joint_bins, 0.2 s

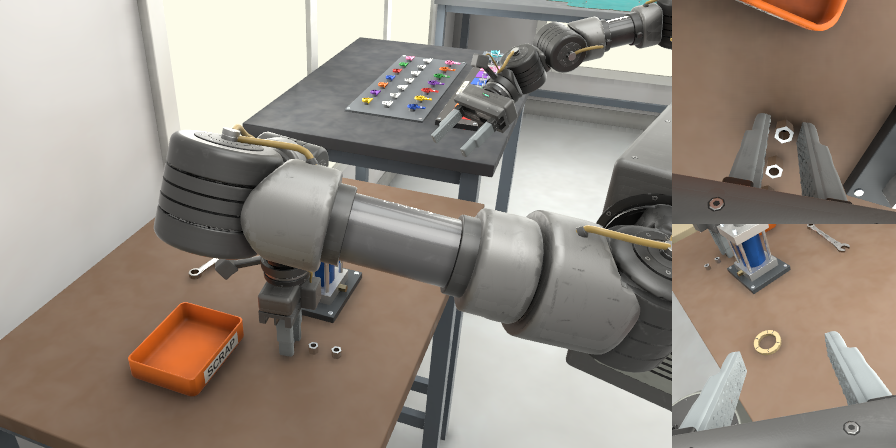R joints 112 65 -122 116 -17 25 -101, 513 -226 156, 22 84 -50, 97 -26 0, 66. L joints 107 34 -118 111 -68 6 7, 496 258 14, 0 0 -100, 40 -92 0, 24. Torso joints 638. Base. Camera -3 776 658, 53 -67 -53, -78 -62 0

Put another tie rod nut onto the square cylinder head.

128 128 128 128 128 128 128 153 128 128 128 129 128 128 129 0 128 128 128 128
